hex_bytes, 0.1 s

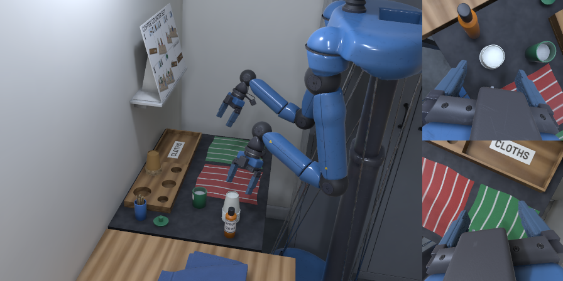R 102 919 1850, -44 88 -20, -41 0 91, 94. L 148 958 1372, -33 90 -29, -67 0 74, 94. Base. Camera 1101, 2 49 87, 100 -4 0

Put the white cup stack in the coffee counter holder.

8008008008008008000008097FD846800800800000800800800
